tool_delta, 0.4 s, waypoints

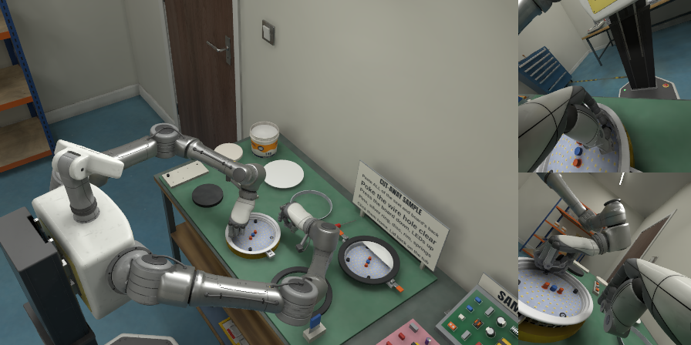R 81 1318 1235, -36 79 50, -46 -62 64, 0, tips 22 47 87, 19 52 134, 7 47 81, -11 44 71. L -87 1367 1218, -11 99 7, 26 -3 96, 0, tips 18 -39 122, 19 -63 124, 7 -48 72, -11 -45 64. Base. Camera 1402, 0 66 75, 100 0 0

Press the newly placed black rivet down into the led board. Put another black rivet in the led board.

R500500500t500500500i500500501m500500500r500500500 L500500503500500500501t500497499i501503498m500500499r500500500 B500500500
